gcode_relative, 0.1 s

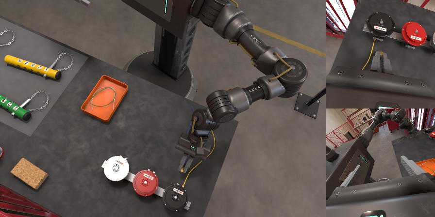R 354 -78 342, -31 88 -37, 95 26 -17, 110. L 582 510 49, 65 15 -74, 22 -98 0, 7. Base. Camera 842 524 1017, -38 -20 -90, -60 79 8

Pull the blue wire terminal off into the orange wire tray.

T2 G91 G1 X-1.8 Y-10.1 Z18.1 A0.0 B0.0 C0.0 S0.0
